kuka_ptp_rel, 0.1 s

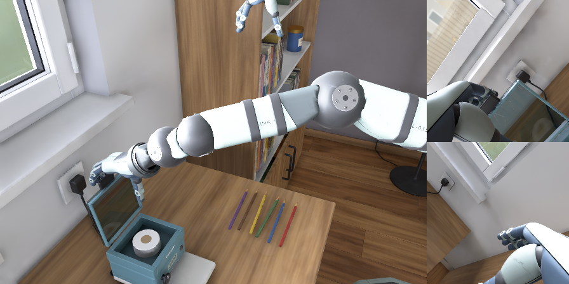R joints 150 -11 42 57 54 -46 -16, 571 7 1222, 0 0 -100, 100 0 0, 81, tips 13 -10 103, 18 89 104, 3 90 105, -11 90 102. L joints 112 10 -40 46 -39 -5 18, 731 391 989, 24 0 -97, -97 0 -24, 81, tips 13 10 103, 18 -89 104, 3 -90 105, -11 -90 102. Torso joints 701. Camera 304 838 1498, 35 -75 -56, -91 -42 -2

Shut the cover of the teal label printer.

R: PTP_REL {A1 -0.09, A2 -0.16, A3 -0.10, A4 -0.23, A5 -0.02, A6 -0.12, A7 -0.03}
L: PTP_REL {A1 1.64, A2 -1.22, A3 -0.82, A4 5.07, A5 -0.66, A6 2.64, A7 -1.70}
